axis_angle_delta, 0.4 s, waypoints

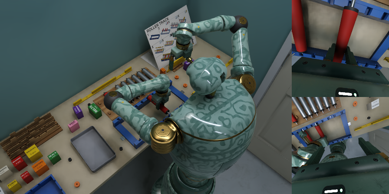R 388 -139 1165, 0 0 -100, 0 -100 0, 110. L 353 5 928, 0 0 -100, 12 -99 0, 31. Base. Camera -296 609 2134, 49 -38 -79, -59 -80 1

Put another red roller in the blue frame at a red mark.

right position: 0.0 0.0 0.0
left position: 0.0 0.0 -2.6; rotation: 0.44 -0.90 -0.03 0.3; gripper: 0.0
